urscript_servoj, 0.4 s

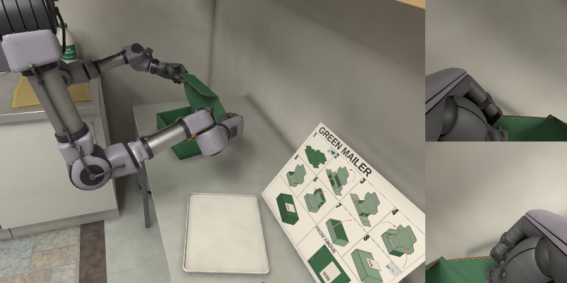R joints 3 11 101 64 -46 26, 555 -157 176, 21 93 -31, 97 -22 0, 0, tips 14 42 124, 21 55 125, 5 55 126, -12 42 57, -28 39 51. L joints 3 10 101 63 -46 26, 555 156 175, 22 -92 -31, -97 -23 0, 0, tips 15 -39 124, 21 -52 125, 5 -53 126, -12 -42 56, -28 -39 52. Torso joints 596. Base. Camera 51 -904 722, 43 69 -59, 87 -49 7
servoj([0.0601, 0.1878, 1.7680, 1.1174, -0.8083, 0.4521]) # right
rq_move(255) # right
set_thumb([0.014, 0.042, 0.124]) # right
set_index([0.021, 0.055, 0.125]) # right
set_middle([0.005, 0.055, 0.126]) # right
set_ring([-0.012, 0.042, 0.057]) # right
set_little([-0.028, 0.039, 0.051]) # right
servoj([0.0567, 0.1802, 1.7708, 1.1047, -0.8064, 0.4550]) # left
rq_move(255) # left
set_thumb([0.015, -0.039, 0.124]) # left
set_index([0.021, -0.052, 0.125]) # left
set_middle([0.005, -0.053, 0.126]) # left
set_ring([-0.012, -0.042, 0.056]) # left
set_little([-0.028, -0.039, 0.052]) # left
set_torso([0.596])
set_base([0.000, 0.000, 0.0000])

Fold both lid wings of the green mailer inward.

servoj([-0.0846, 0.0004, 1.9058, 0.7025, -0.6396, 0.6784]) # right
set_thumb([0.018, 0.060, 0.117]) # right
set_index([0.020, 0.047, 0.122]) # right
set_middle([0.005, 0.046, 0.121]) # right
set_ring([-0.012, 0.043, 0.056]) # right
set_little([-0.027, 0.040, 0.051]) # right
servoj([-0.0874, -0.0119, 1.9089, 0.6830, -0.6454, 0.6843]) # left
rq_move(253) # left
set_thumb([0.017, -0.055, 0.118]) # left
set_index([0.020, -0.045, 0.122]) # left
set_middle([0.005, -0.042, 0.120]) # left
set_ring([-0.012, -0.043, 0.056]) # left
set_little([-0.028, -0.040, 0.051]) # left
set_base([0.000, 0.000, 0.0001])
